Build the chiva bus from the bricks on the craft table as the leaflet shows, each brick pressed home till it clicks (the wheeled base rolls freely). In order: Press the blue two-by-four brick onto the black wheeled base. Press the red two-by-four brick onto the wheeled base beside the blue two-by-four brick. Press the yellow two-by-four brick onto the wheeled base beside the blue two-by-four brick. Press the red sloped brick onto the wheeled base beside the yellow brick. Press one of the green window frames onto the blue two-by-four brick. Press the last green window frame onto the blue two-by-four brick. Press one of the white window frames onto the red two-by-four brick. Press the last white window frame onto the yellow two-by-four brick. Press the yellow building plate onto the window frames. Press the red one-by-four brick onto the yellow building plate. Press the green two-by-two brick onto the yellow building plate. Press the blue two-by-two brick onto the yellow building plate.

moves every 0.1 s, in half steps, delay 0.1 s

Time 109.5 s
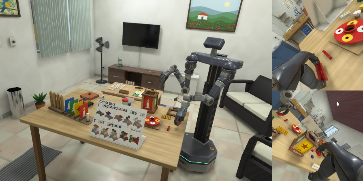C522 R590662749456588481451459423080t515499624i523595626m506594625r490540566l479539560e666687766 L612707609500600500558500581058t515496625i524423625m507423625r490459557l479459552e694674668

Rt500490499i493510498m499454463
Rt500492499i494508498m500467457
Rt500495499i498504499m500487470
Ri498501500m501496487
Rm501498493
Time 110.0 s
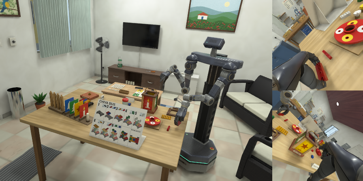C522 R590662749456588481451459423072t515488623i516606624m505545579r490540566l479539560e666687766 L612707609500600500558500581058t515496625i524423625m507423625r490458556l478459551e694674668

hold
R505502487501502498500t500508501i499493501 L512494501498502506500
R515506460501504496500t500512501i500488501 L531488502493504513500
R522510433500504494500t500513501i500488501 L555478502485506517500
R527514412501506490500t500513500i500493499 L576468503480510522500
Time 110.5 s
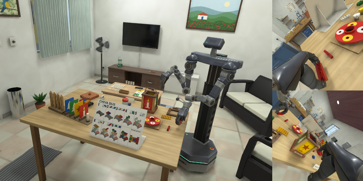C522 R592663743458589482448460424057t515497624i515594627m506543574r490540566l479539560e668687764 L615706610494600496560507580058t515496625i524423625m507423625r490458556l478459551e698677670

R532516401499508489500t500513500i500492499 L590460503477512523500
R533516399498508491500t500503500i500501500 L598458503478514521500
R532516401496508491500t500512500i500488500m500500499r500500499l500500499 L601456502479514515500t503478499r500499499
R530518402494508490500t500503500i500497500m500501500r500499500l500499500 L599454501481512509500
R527520404492506492500t500504500 L597454501485512502500
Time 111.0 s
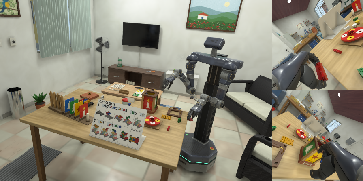C522 R600668716466593483439465429037t515511625i515584626m506543574r490540566l479539559e679686761 L640694609474594478565534568058t516496625i524423625m507423625r490458556l478459551e725687679

R527520404490506491500t500504500i500495500r500500501l501500500 L597456501489512495500
R530518402488508491500t501518497i502481497m500500498r500501498l500501498 L595456500492512492500
R530518402488508491500t500504500i500495500m500499500r500501500l500501500 L595456500492512490500
R528518402488506491500t500494500i500505500 L597456501492512490500
R527518404486506490500r500500501e384494509 L597456501492512490500
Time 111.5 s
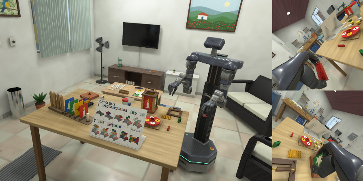C522 R608674688473593476432464436020t516522624i516572625m506544573r490541565l479539559e671687766 L667681609476593471574537556058t516496625i524423625m507423625r490457556l478459551e738687686

R529520404488506489500e369484488 L597454501492512492500
R528520402495508488500e370472453 L597456501491512494500
R529516398501508488500e387460420 L598456499491512496500
R531516399506508485500e414454401 L599456499490514499500
R530522400510508484500e442452392 L591460499489512501500
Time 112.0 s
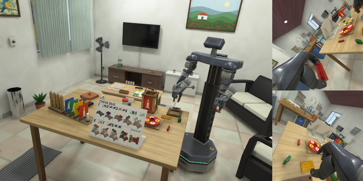C522 R616679660481595475425469442035t515512624i515581625m506543574r490541566l479540559e638681758 L693669608477591465582538543058t516496625i524423625m507423625r490457556l478459551e735687687

R530530402512508485500e466452392 L574468501490510499500t500478499
R526546416517508484500 L553476502494508500500
R519570435524508481500 L533486500498504501500
R511580459523508483500 L514494502
R504572485518506488500 L503498503
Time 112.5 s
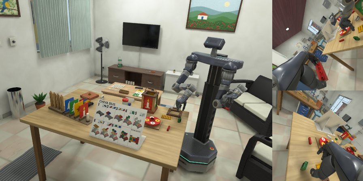C522 R622693637495600493416492446035t515512624i515581625m506543574r490541566l479540559e629669731 L708662608473588460584541534058t515496625i524423625m507423625r490457556l478459551e728687677

R501554498510502492500 L501498502
R501532504
R501514504
R499504504
hold
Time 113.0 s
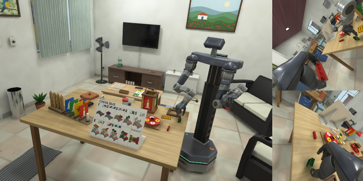C522 R623704636500600500415500447035t515512624i515581625m506543574r490541566l479540559e632668727 L709662608473588460584541535058t515496625i524423625m507423625r490457556l478459551e728687676

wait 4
L501498504
R499498504
hold
hold
hold
R503514503500494500500t500504500i500497500
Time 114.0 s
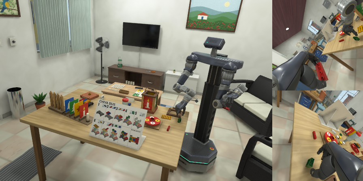C522 R622704636500600500415500447035t515512624i515581625m506543574r490541566l479540559e632669728 L709662608473588460584541535058t515496625i524423625m507423625r490457556l478459551e728687676

R505532503502490501500t500509500i500492500m500500498r500500498l500500499
R503538503t500504500i500497500m500501500r500499500l500499500 L499498504
R501536502500498500500t500499500i500501500e500504506
R501532502r500500501
R499524502m500500501
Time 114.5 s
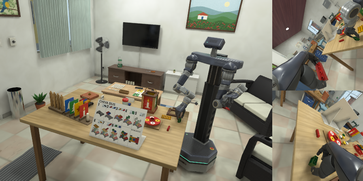C522 R623712637500600501418500443028t515517624i515577625m506544573r490540566l478539559e632670729 L708662608473588460584541535058t515496625i524423625m507423625r490457556l478459551e728687676

R501512502 Lt502478499i498513498
hold
hold
hold
hold
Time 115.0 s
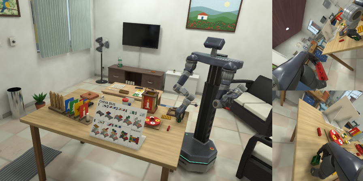C522 R623715637500600501418500443032t515514624i515579625m506544574r490540566l478539560e633671730 L708662608473588460584541535058t516496625i523423625m506423625r490457556l478459551e728687676

Rt500506500i500495500 Lt502480499i499512498
Lt501481499m499507498
Ri500495500 Lt501482499
Rt500504500i500495500 Li499511498
Rt500504500i500495500 Lt501482500m500506499
Ri500495500
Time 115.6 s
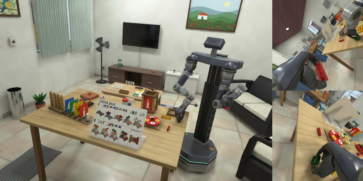C522 R623715637500600501418500443022t515521624i515572625m506544574r490540566l478539560e633671730 L708662608473588460584541535059t516497625i524423625m506423625r490457556l478459551e728687676

Rt500504500i500495500 Li499510499
Rt500504500i500495500 Lt500482500
Rt500504500i500495500
Rt500503499i500496499 Lt500483500
Rt500510498i501489497m500500497r500500498l501501498
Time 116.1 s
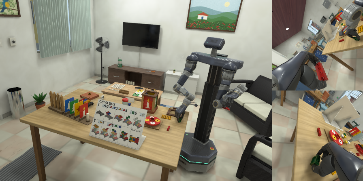C522 R623715637500600501418500443016t515524625i515568626m506544574r490540566l478539560e633671730 L708662608473588460584541535059t515497625i523423626m506423625r490457556l478459551e728687676

Rt501517495i502483494r500500497
R499492502t501518495m500500497l501501497 L501478502
R499482502t502519495i503483495m500500497r500500497 L501442502
R499472502i503483495m500500497r500500497l501500498 L499424502e485474391
R499466502m500500497l500500498 L499432502e535480416
R501464502m500500497r500500497l500500498 L503444503e564484438
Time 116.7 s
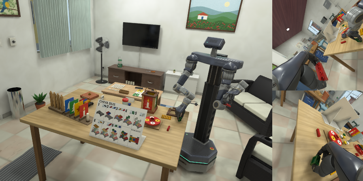C522 R623712637500600501418500443015t515525624i516566625m506544570r490540562l479540556e632670730 L708652608473588460584541535059t515497625i523423626m506423625r490457556l478459551e724684661

R503462505 L503452503e563484448
R496466524493498504500m500500497r500501497l500501498 L501470504e539488469
R486470546485496510500
R479466573480494513500m500500497r500501498l500501498
R477458589477492517500
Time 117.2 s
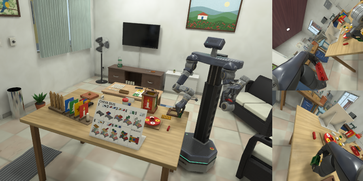C522 R622702641496600495419494442015t515525624i516566625m506544565r490541558l479541553e631672735 L709642608474588461584541535059t515497625i523423626m506423625r490457556l478459551e736680650

R477452595479492517500m500501498r499501498l500501498e547548614
R477452595483492516500e570542603
R476454593486492515500e597536588 L502498501
R474454592490492514500r500502499e628530563
R474450592495494513500
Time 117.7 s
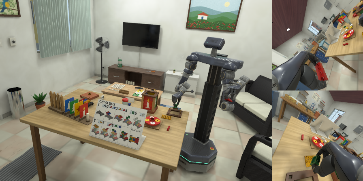C522 R615690665483595476426471439015t515525624i516566625m506545563r490542556l478542551e649685764 L708642608473588460584541535059t515497625i523423626m506423625r490457556l478459551e736680650

R474450592499496512500
R472452590505494512500
R472454590512494511500
R472454592512494509500
R472454590511494507500
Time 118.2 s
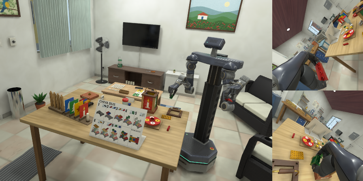C522 R607676690473593475433464435015t515525624i516566625m506545563r490543555l478542551e677687765 L709642608473588460584541535059t515497625i523423626m506423625r490457556l478459551e736680650

R474452590510496509500
R474452590512496509500
R474452590510494509500
R472452592508494508500
R472452592506494508500
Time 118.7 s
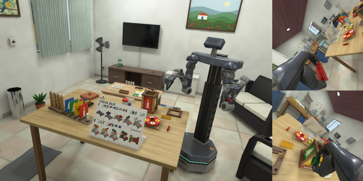C522 R599662715466593483440465428015t515525624i516566625m506545563r490543555l478542551e667687766 L708642608473588460584541535059t515497625i523423626m506423625r490457556l478459551e736680650

R474452590502494509500e431486550
R474452590500492508500e442482557
R477454589500492508500e450478555
R480458575499494510500e463480546
R484468560500496508500
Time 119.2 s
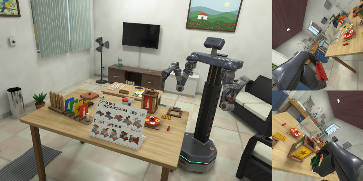C522 R592649740459590483448462424015t515525624i516566625m506545563r490543555l478542551e650683779 L708642608473588460584541535059t515497625i523423626m506423625r490457556l478459551e736680650

R490480539499496504500
R495488519499498502500 L502500501
R498494508
hold
hold
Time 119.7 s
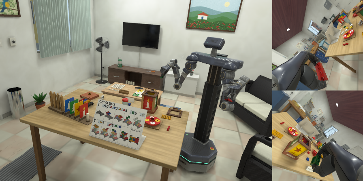C522 R589644750456588482451459423015t515525624i516566625m506545563r490543555l478542551e646681785 L708642608473588460584541535059t515497625i523423626m506423625r490457556l478459551e736680650

hold
hold
R502500501
R504500499 L504500501
hold
R502500501
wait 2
B499499503
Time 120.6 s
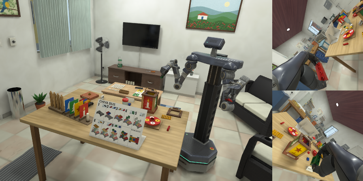C522 R589644749456588482451460423015t515525624i516566625m506545563r490543555l478542551e646681785 L709642608473588460584541535059t515497625i523423626m506423625r490457556l478459551e736680650

Lt499483500 B496497512
B491493525
B485489538
Rt503518495i502483495 B481485549
Lt502483500 B478482559
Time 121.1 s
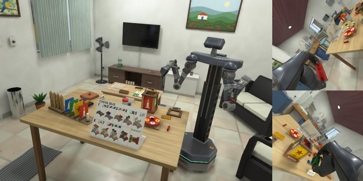C522 R589644744457588479457460419015t515525624i516566625m506545563r490543555l478542551e644681784 L719643612476588459582541541059t514497625i523424626m506423625r490457556l478459551e743680656

B476480567
B474479571
B474478572
B474479571
B476480568
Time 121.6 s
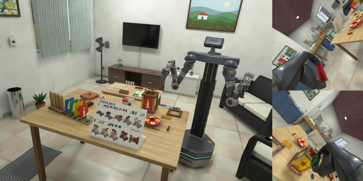C522 R593644730464588469479460411015t516526624i515566625m506545563r490543555l478542551e636681782 L752642634487588454569541560059t514497625i523424626m506423625r490457556l478459551e764680683

B478482561
B481484552
B485488541
B489492529
B494496516
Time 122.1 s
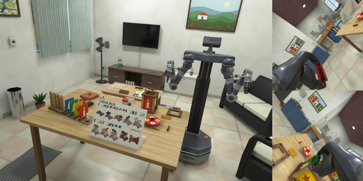C522 R599644718472588461499459409015t516526624i515566625m506545563r490543555l478542551e629681778 L775642659498588452554541573059t514497625i523424626m506423625r490457556l478459551e776680709

B499498505
Lt503483500 B501497500
B500492500
Rt500518495 L498498501 B500487501
B500483502
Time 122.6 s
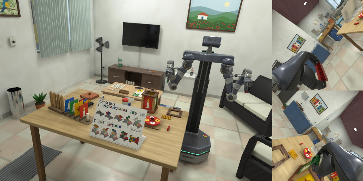C522 R599644716473588461501460408015t516526624i515566625m506545563r490543555l478542551e627681777 L777643662499588453552541575059t515497625i523423626m506423625r490457556l478459551e776680713

B500479503
B500474503
B500470504
Lt500482500 B500467504
B500463505
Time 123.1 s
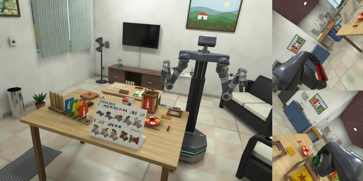C522 R587644719473588460502460409015t515526624i515567625m506545563r490543555l478542551e615681780 L765642667500588452551541576059t516497625i523423626m506423625r490457556l478459551e764680717

B501460505
B501456506
B501450508
B500446509
B500446506
